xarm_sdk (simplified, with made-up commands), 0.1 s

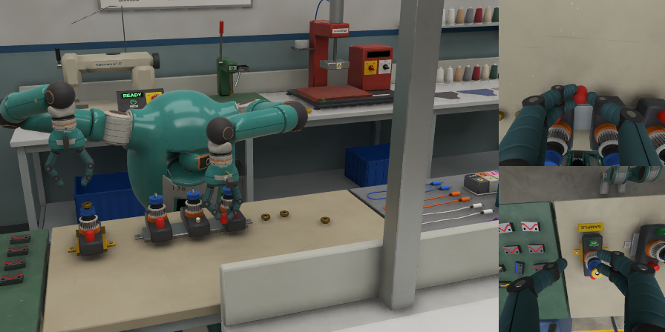R 418 -377 180, 0 1 -100, 1 100 1, 43, tips 0 -31 145, 12 30 147, -12 30 146. L 556 5 85, 0 0 -100, 0 -100 0, 11, tips 0 14 144, 12 -14 146, -12 -14 146. Base. Camera 1867 -319 688, -90 28 -33, 30 96 -1
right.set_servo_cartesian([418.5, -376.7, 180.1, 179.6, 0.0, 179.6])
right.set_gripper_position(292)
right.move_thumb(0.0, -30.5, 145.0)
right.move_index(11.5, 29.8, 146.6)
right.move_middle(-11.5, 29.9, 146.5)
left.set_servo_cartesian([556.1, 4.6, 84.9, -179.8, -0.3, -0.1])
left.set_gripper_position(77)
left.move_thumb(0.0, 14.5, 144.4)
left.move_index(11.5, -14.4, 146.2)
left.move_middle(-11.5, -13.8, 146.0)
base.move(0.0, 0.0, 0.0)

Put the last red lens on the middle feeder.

right.set_servo_cartesian([418.5, -376.7, 180.1, 179.6, 0.1, 179.6])
right.set_gripper_position(293)
right.move_thumb(0.0, -30.6, 145.0)
right.move_index(11.5, 29.7, 146.5)
right.move_middle(-11.5, 30.0, 146.4)
left.set_servo_cartesian([528.1, -32.0, 96.9, -179.9, -0.1, -0.1])
left.set_gripper_position(0)
left.move_thumb(0.0, 1.4, 138.2)
left.move_index(11.5, -2.9, 141.8)
left.move_middle(-11.5, -3.9, 142.5)
base.move(0.0, -0.1, 0.0)
